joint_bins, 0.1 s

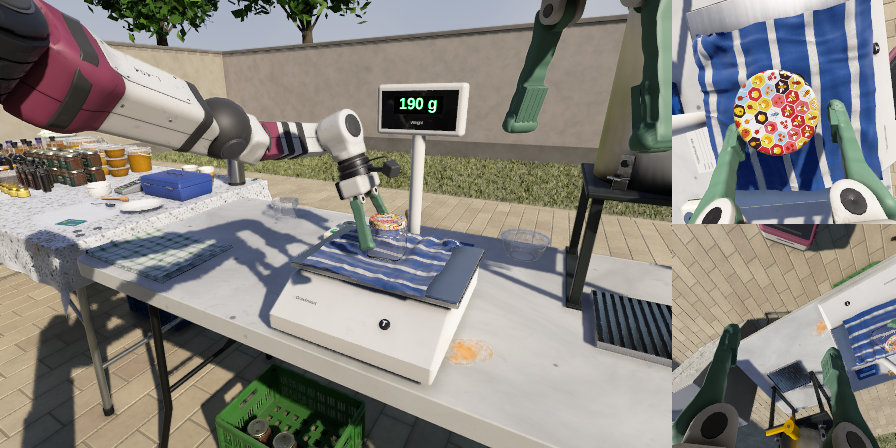R joints 105 -3 13 -158 109 -151, 522 72 387, 0 0 -100, 0 100 0, 100. L joints 41 53 26 -117 80 -80, 524 475 146, 27 -25 -93, -67 -74 0, 100. Torso joints 764. Camera 279 -155 415, 23 91 -35, 97 -26 -2

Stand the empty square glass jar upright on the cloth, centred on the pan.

127 128 130 128 129 129 255 124 132 135 132 132 130 255 128
